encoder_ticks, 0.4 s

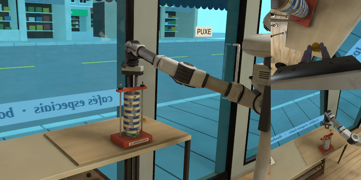R joints -49 108 86 44 80 106 57, 836 283 261, 0 0 -100, 82 58 0, 29. Torso joints 690. Base. Camera -423 1183 583, 79 -58 -21, -59 -81 1
1494,3273,3023,2551,2962,3249,2698,29,690,0,0,2048

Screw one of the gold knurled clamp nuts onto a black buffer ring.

1491,3275,3021,2559,2960,3250,2692,0,690,24,45,2048
